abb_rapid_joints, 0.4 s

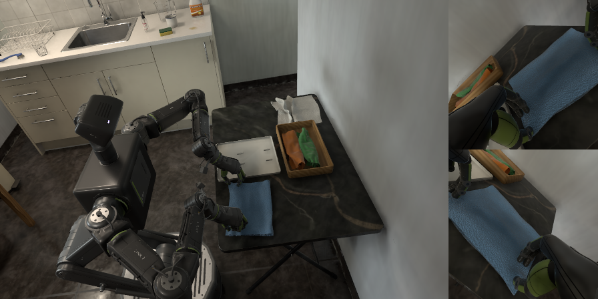R joints 87 45 -96 131 47 -79 82, 415 -104 29, 0 0 -100, 98 17 0, 25, tips 15 27 125, 23 66 125, 6 66 125, -10 40 66, -21 39 59. L joints 89 46 -98 131 47 -79 85, 419 119 28, 0 0 -100, -99 11 0, 24, tips 15 -27 124, 24 -66 126, 6 -67 125, -10 -41 66, -21 -39 60. Torso joints 251. Base. Camera 529 -786 1029, -10 74 -66, 99 0 -15
T_ROB_R: MoveAbsJ [87.1,44.5,-95.8,131.3,46.5,-78.7,82.4], vmax, fine, tool0;
T_ROB_R: g_MoveTo 24.5;
T_ROB_R: Set_thumb [14.6,26.8,124.5];
T_ROB_R: Set_index [23.4,66.2,125.4];
T_ROB_R: Set_middle [6.1,66.5,125.5];
T_ROB_R: Set_ring [-10.0,40.3,66.1];
T_ROB_R: Set_little [-21.4,38.9,59.3];
T_ROB_L: MoveAbsJ [88.7,45.9,-97.8,131.4,46.5,-79.1,85.2], vmax, fine, tool0;
T_ROB_L: g_MoveTo 24.0;
T_ROB_L: Set_thumb [14.7,-27.2,124.2];
T_ROB_L: Set_index [23.6,-66.0,125.7];
T_ROB_L: Set_middle [6.0,-66.5,125.4];
T_ROB_L: Set_ring [-9.9,-40.7,65.8];
T_ROB_L: Set_little [-21.1,-39.5,59.6];
Set_torso [251.5];
Set_base [0.0,0.0,0.0];

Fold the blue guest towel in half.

T_ROB_R: MoveAbsJ [90.5,44.8,-92.6,131.9,52.4,-80.8,80.8], vmax, fine, tool0;
T_ROB_R: g_MoveTo 24.4;
T_ROB_R: Set_thumb [14.6,27.4,124.6];
T_ROB_R: Set_index [23.7,66.6,125.5];
T_ROB_R: Set_middle [6.0,66.8,125.3];
T_ROB_R: Set_ring [-10.0,40.4,65.6];
T_ROB_R: Set_little [-20.8,39.1,59.0];
T_ROB_L: MoveAbsJ [92.2,46.3,-94.5,132.1,52.5,-81.2,83.4], vmax, fine, tool0;
T_ROB_L: g_MoveTo 24.4;
T_ROB_L: Set_thumb [14.6,-26.5,124.2];
T_ROB_L: Set_index [24.0,-66.1,125.6];
T_ROB_L: Set_middle [6.2,-66.1,125.1];
T_ROB_L: Set_little [-21.7,-39.5,58.9];
Set_base [0.0,0.2,0.0];
